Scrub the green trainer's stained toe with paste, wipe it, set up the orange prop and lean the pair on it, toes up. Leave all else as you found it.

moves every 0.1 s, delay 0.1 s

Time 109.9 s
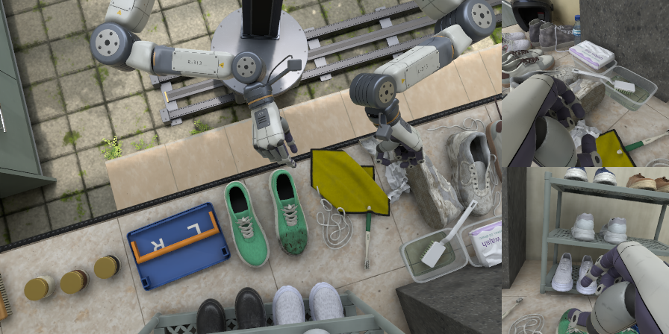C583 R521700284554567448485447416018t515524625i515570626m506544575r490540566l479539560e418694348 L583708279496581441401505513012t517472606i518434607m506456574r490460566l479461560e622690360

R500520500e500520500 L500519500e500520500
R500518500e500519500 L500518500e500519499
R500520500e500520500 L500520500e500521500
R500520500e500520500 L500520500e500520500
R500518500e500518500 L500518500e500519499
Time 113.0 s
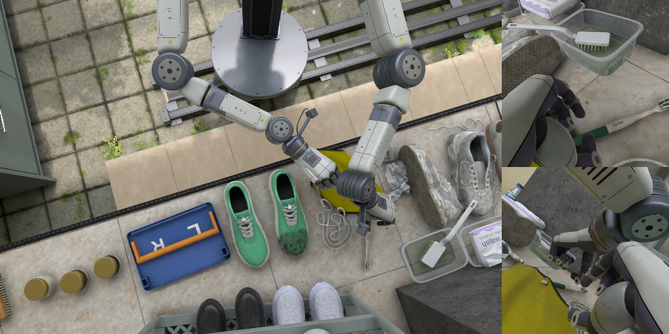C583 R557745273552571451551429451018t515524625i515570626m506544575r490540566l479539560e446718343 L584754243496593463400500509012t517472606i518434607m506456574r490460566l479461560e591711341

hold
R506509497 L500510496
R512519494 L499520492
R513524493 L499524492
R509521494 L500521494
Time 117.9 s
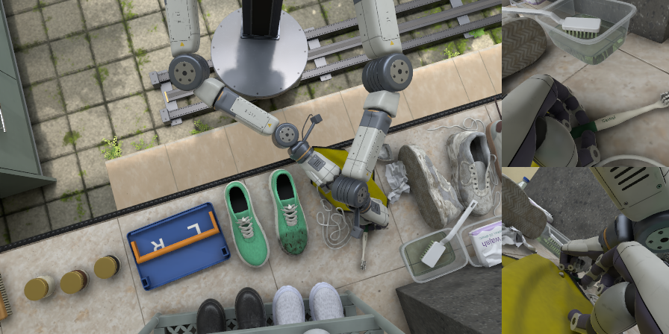C583 R562756272552570451551429452021t515522624i515573626m506544575r490540566l479539560e454728348 L583763238496591459400500510002t518467607i518445610m506455562r490458556l478458551e585715340

R501506506t501480501e497500500 L499488485489500501500t499497498i501507496m500500502r500500501l501501501
R501507506 L499483486487500501500m500500503r500501502l501501502e507495500
R501507507 L499478487485500502500r500501502
R500507507t503480500 L500471488483500502500m500500502r500501502l500500502
R500507506 L500468491483501502500
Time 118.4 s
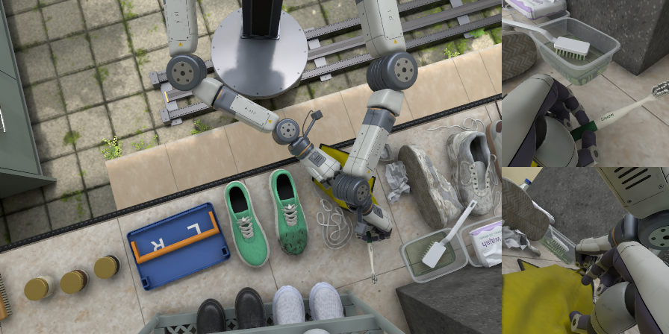C583 R562756275552570451551429452022t513521624i515573626m506544575r490540566l479539560e453728347 L583754231494579439400500509002t519468608i518445610m506455565r490458558l479459553e588713340

R500507505 L501466497483501502500t499496497
R500507505t504480501 L502465503484500502500t499495497i501508496r500499499l501500499
R500507503 L502466508486500501500t500496497m500500499
Rt504481501 L501467511487500501500i502507496e524496511
L500470516488500502500m500500501r500500501l500500501e524496511
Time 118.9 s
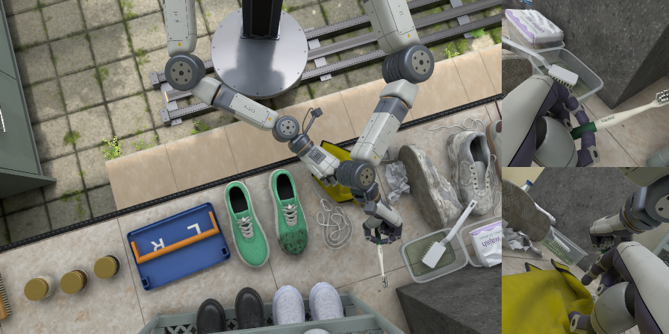C583 R562755276552570451551429452023t514520624i515573626m506544575r490540566l479539560e452728347 L583734231492558419400500510002t518468608i518445610m506456565r490458558l479459553e598713344

R499504501 L498473520488499502500
R493488503 L494479524488499502500
R485469505501500500500 L490485527489498502500i500508496
R476457504504501498500 L488487530490498502500t500495497i500509495m500500499r500500499l500500499
R472454505508501494500t499508500e465460490 L486486531490498502500i501509495m500500498r500499498l500500498e507515511
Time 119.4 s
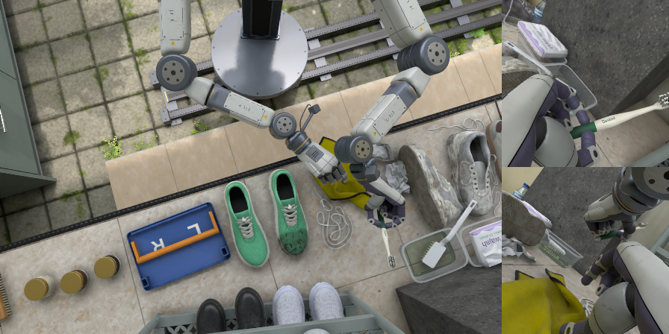C583 R558747277552571452551429451040t518503625i515573626m506544575r490540566l479539560e447722345 L580722243492540409400499508002t518467607i519445610m506456567r490458559l478459554e609714351

R468460504514503490500t498516500 L487486530489498502500t500494496i502510494m500500497r500499497l500499498e503522511
R464464503519504486500t498516500 L487488530489498502500t500493496e498527511
R462468502522504484500t498510499 L485489529490498502500e494529510
R461468502523504483500 L481489530491498502500l501500499e488531509
R462469502523504483500 L476491532491499501500m500499499e481535509
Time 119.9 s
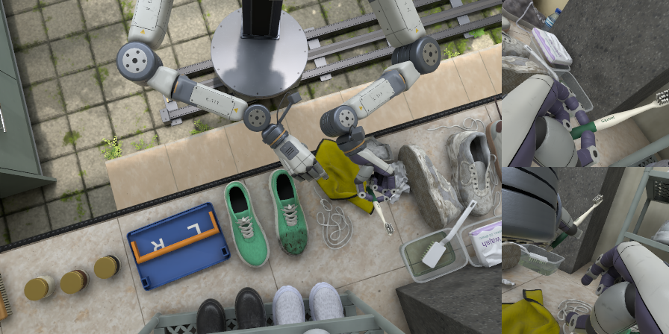C583 R541728280565570470533439428023t515520625i515573626m506544575r490540566l479539560e427706343 L572714259494523403400496505002t518467607i518445610m506456563r490457556l478458552e610725357

R462470502523504483500 L473492533491499501500e474538509
R462471502523504483500 L471495533492498501500e467540509
R462471502523505483500 L469495532492498501500e461540510
R467472503523504484500 L468496531493498501500e458538513
R474474503523504484500 L468496532493499502500e455535516
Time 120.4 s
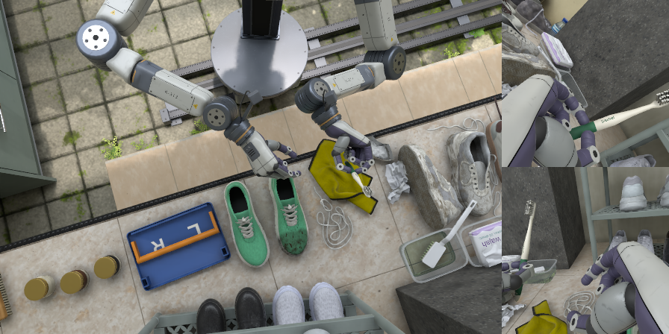C583 R522711281583555490511467406022t515521624i515573626m506544575r490540566l479539560e409693349 L558710276496508400400495503003t518467607i518445610m506455563r490457556l478458551e596744361

R485477501523504483500 L468496532492499502500e455532518
R497482501523504483500 L471495529493498501500e459526517
R509486500523504484500 L482497518496499500500e474515511
R517488500523505484500 L493499507498500500500t501494497
R523489499523505484500 Lt501495497i502509495
